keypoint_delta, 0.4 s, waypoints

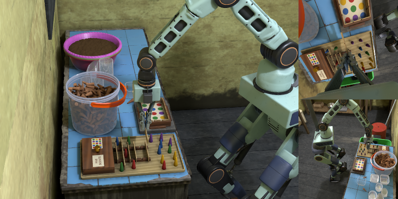R 13 999 1365, 0 100 -1, 99 0 13, 2. Base. Camera 1109, 2 54 84, 100 -3 0

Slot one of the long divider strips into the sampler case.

R538500652507500494498500493 B500500500
